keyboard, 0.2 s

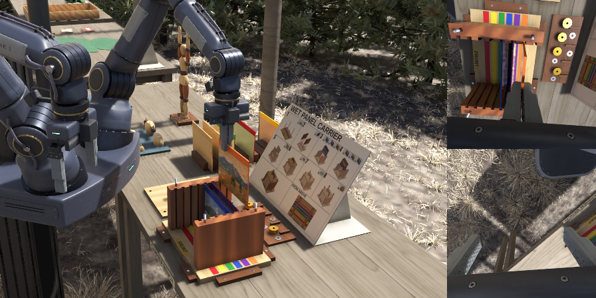R -281 488 961, 0 100 0, 27 0 96, 110. L 21 578 1313, 2 100 -5, 91 0 42, 2. Base. Camera 1629, 1 41 91, 100 -2 0

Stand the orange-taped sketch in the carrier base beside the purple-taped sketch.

L> a1 f4 w2 x2
